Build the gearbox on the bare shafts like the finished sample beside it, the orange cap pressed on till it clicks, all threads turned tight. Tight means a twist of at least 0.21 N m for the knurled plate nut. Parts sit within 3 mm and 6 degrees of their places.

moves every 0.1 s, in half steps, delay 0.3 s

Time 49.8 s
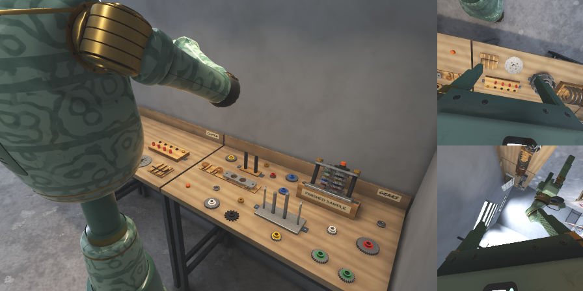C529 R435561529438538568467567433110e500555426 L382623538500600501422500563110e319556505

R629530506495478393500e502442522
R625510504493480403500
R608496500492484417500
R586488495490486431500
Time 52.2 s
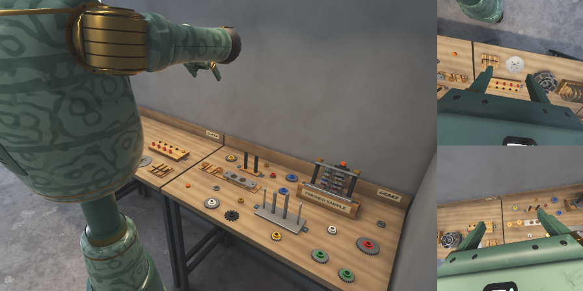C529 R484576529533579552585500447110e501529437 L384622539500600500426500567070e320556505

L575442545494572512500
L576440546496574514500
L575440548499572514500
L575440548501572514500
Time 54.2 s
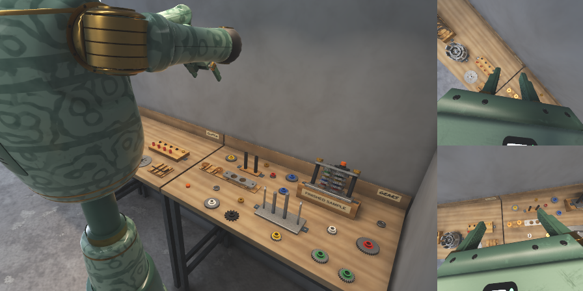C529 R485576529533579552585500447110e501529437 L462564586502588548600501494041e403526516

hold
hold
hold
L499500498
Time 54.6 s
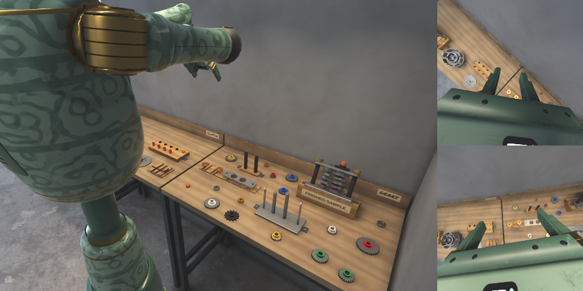C529 R485576529533579552585500447110e501529437 L464563588505587550599501488041e404524515

R499500498 L499502498
R499508498e500514500 L499510498e499512498
R499520498e499530498 L499522498e500526500
R500532500e500542500 L499532498e502540499
R500540500e500548500 L500540500e502548499
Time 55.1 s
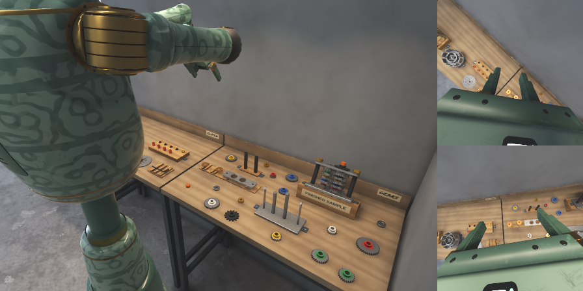C529 R485576529533579552585500447110e501529437 L464563588506587550599500488041e404524515

R500550500e500554500 L500548500e502554499
R499556498e499558498 L500556500e502558499
R499556498e499558498 L500554497e502558499
R499548498e500552500 L500548497e502552499
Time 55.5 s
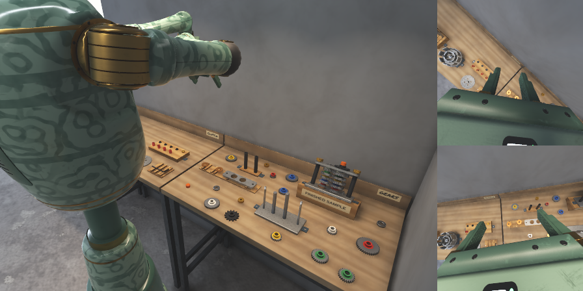C529 R485584529533579552585500447110e501537437 L464571588505587550599500488041e404532515

R500542500e500546500 L500542500e500548500
R499540498e500548500 L500542500e500548500
R499542498e502548499 L499542498e500550500
R500540500e502546499 L499540498e500546500
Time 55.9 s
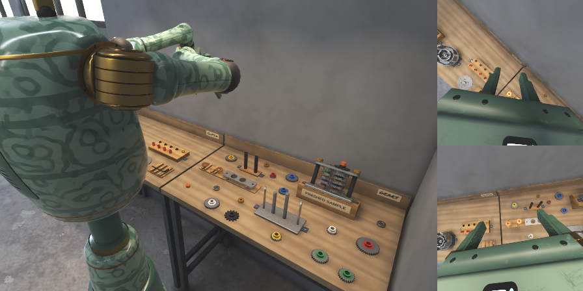C529 R485595529533579552585500447110e501549437 L464583588506587550599500489041e405544515

R500538500e501542502 L499538498e501544502
R499540498e503544500 L502538499e500546503
R499544498e503548500 L502544499e500550503
R500546497e503552500 L499546498e500554503
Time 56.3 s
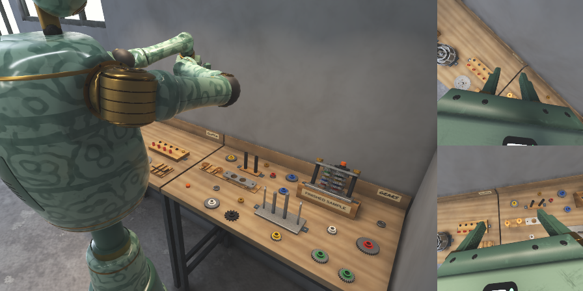C529 R485603530533579552585500447110e501559437 L464591588506587550599500489041e405554515

R500542500e503548500 L497544500e500552503
R500540500e501546502 L499540498e500550503
R499538498e503544500 L500536500e500548503
R499542498e504546502 L499540498e500552503
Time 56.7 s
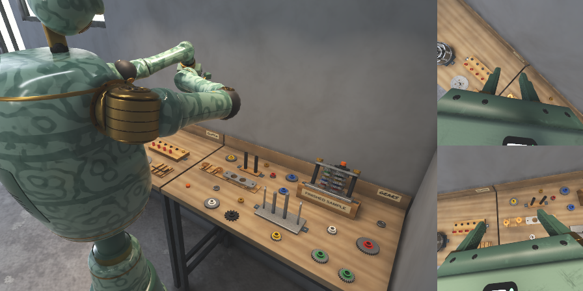C529 R485614529533579552585500447110e502569437 L464601588505587550599500489041e405564516

R500538500e504546502 L499538498e500552503
R500530500e504544502 L500532500e501548504
R499520498e504532502 L499520498e503536503
Re503516500 L500506497e503518500
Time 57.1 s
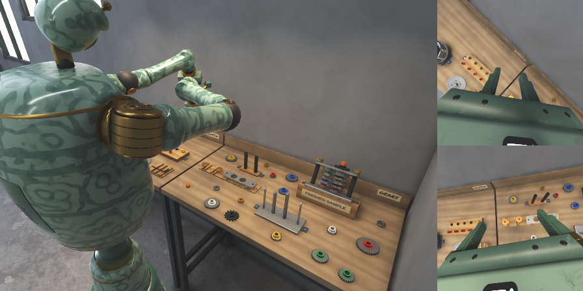C529 R485623529533579552585500447110e502578438 L464610588505587550599500489041e405575516

Le502504499
hold
hold
hold
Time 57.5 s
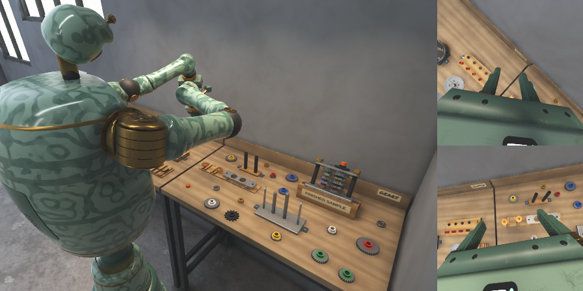C529 R485626530533579552585500447110e503585438 L464613588506587550599500489041e405583517

hold
R500506497 L499506498
R500514497e502518499 L499514498e502518499
R500526500e501532502 L500526500e503534500
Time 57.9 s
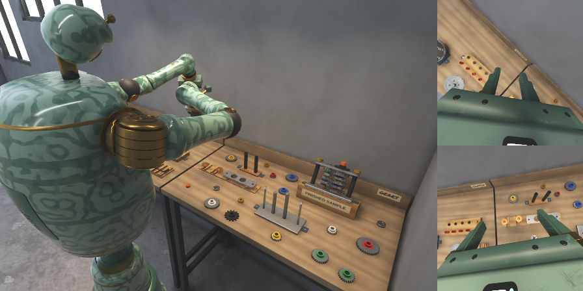C529 R485626530533579552585500447110e503585438 L464613587506587550599500489041e405583517

R500536500e503542503 L500538500e503546503
R501544502e504546502 L501544502e500552503
R500552500e504552502 L500552500e500558503
R499552498e504552502 L499552498e500558503
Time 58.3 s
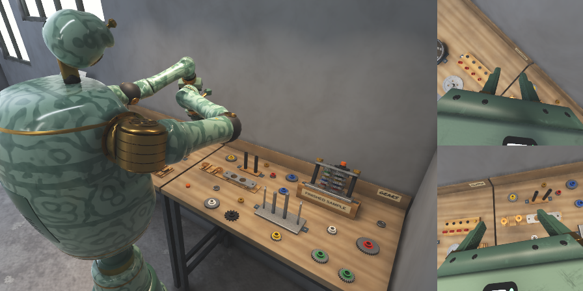C529 R485630529533579552585500447110e503589438 L464618587505587550599500489041e405586517

R499542498e505546503 L499542498e501552504
R500538500e505542503 L500538500e501548504
R500536500e507542505 L500536500e502548506
R500540500e507544505 L499540498e502552506
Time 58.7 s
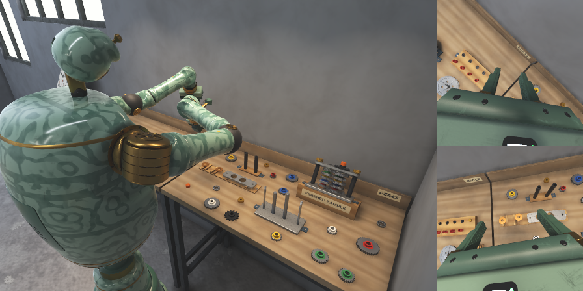C529 R485640529533579552585500447110e503599438 L464627588505587550599500489041e405598517

R499542498e507546505 L499542498e501554504
R499542498e507544505 L499542498e501552504
R499538498e507542505 L500538500e502548506
R499536498e507542505 L500536500e502548506
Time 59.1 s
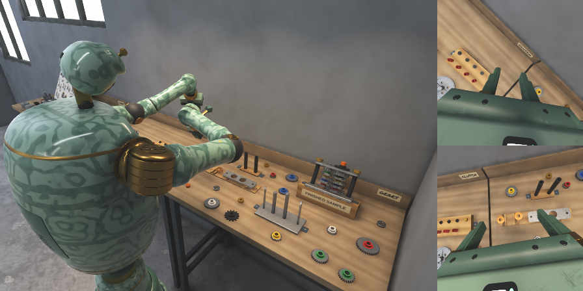C529 R485650530533579552585500447110e505608439 L464637588505587550599500489041e405609518

R500536500e508542507 L500536500e502548506
R500538500e508542507 L499538498499500498500e501550507
R499540498e508544507 L499540498e501552507
R499538498e508544507 L499538498e503552507
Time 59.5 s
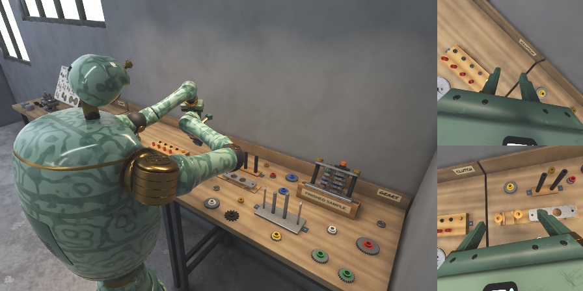C529 R485658529533579552585500447110e506618440 L464645588505587550599500489041e405620519

R500538500e508544507 L499538498e503552507
R500536500e508542507 L500536500e503550507
R499538498e509542508 L499538498e505552506
R499536498e511542507 L499536498e505554506
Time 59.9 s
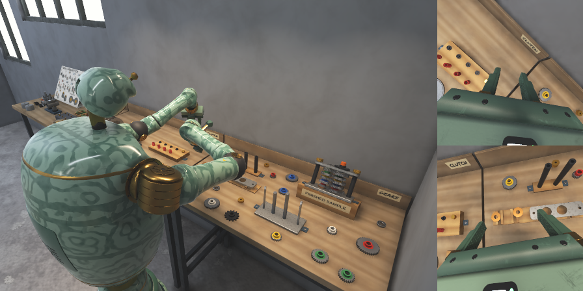C529 R485666529533579552585500447110e508627441 L464654588506587549599500488041e405631521

R499532498e512542508 L499532498e506552508
R502522499e510534510 L499522498e508546507
Re508518507 Le505526503
R499500498
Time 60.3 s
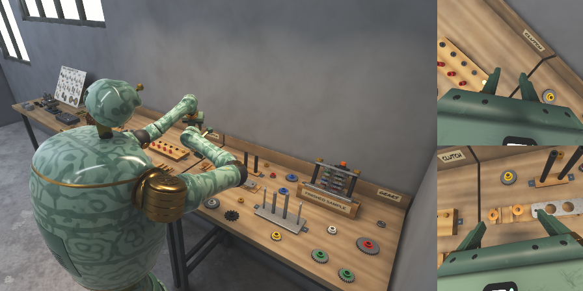C529 R485674529533579552585500447110e510636443 L464662588506587549599500488041e406642522

hold
hold
hold
hold
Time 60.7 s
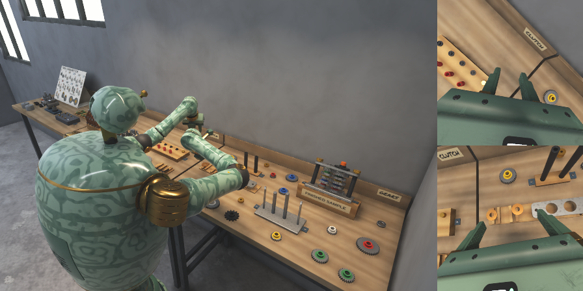C529 R485676529533579552585500447110e511640444 L464663588506587549599500489041e407649523

R494504512500500500460
R489506527501500502460 L499498498
R481512546500498500460
R474518560500496500474
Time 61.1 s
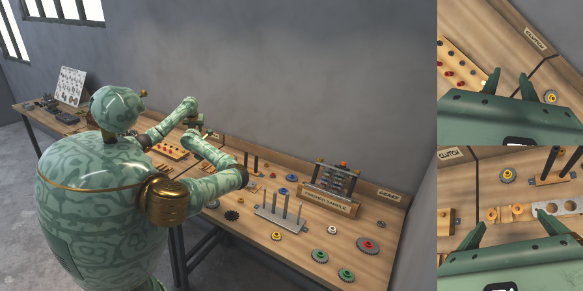C529 R485676529533579552585500447110e511640444 L464664588506587549599500489041e407648523

R472524564
R474528560
R482528541502498499500
R491524520
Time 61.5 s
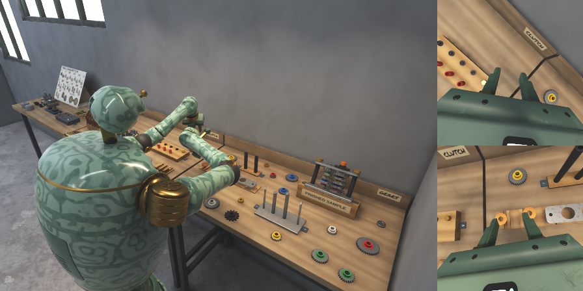C529 R481680540532579552585500448051e504640450 L464663588506587549599500489041e407648523

R497516505501498502500
hold
hold
R500498500
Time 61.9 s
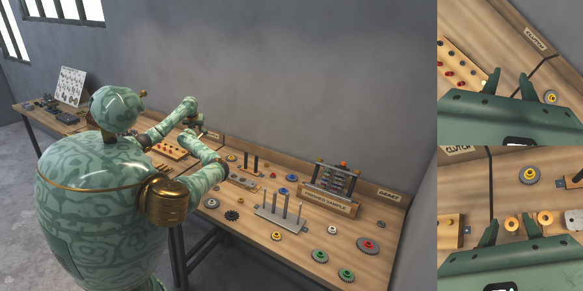C529 R478685548532579553586500449051e494640455 L464663588506587549599500489041e407648523

R500500500
R498510501
R496524501
R496534501
R496538501
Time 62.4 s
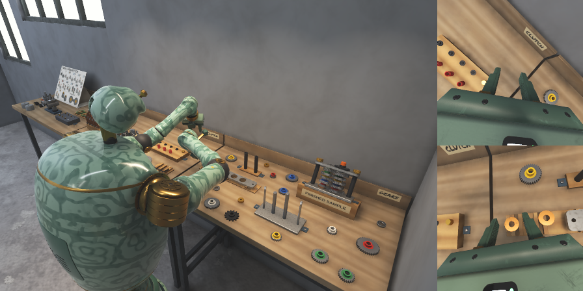C529 R478686548531579553586501449051e494641455 L464663588506587549599500489041e407648523

R498530501
R500520500
hold
hold
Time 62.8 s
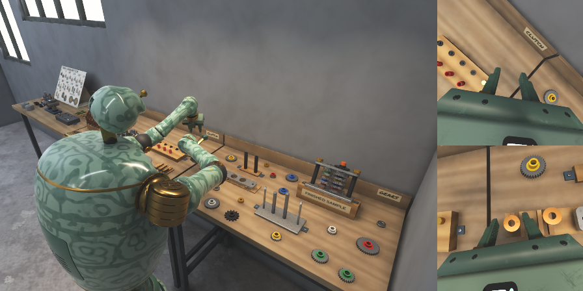C529 R477693549531579553586500449051e492644454 L464664588506587549599500489041e407648523

R499502498500500500460
R499502498500500500460
R497502500500500500463
hold
